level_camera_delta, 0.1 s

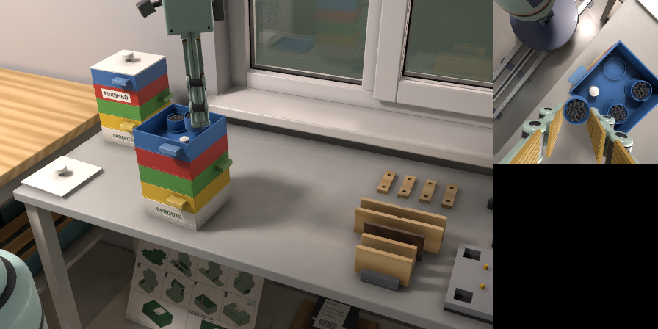R -105 460 955, 2 100 -1, -11 1 99, 41. Base. Camera 739, -2 52 85, 100 3 0

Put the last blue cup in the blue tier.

R456478533501491503496
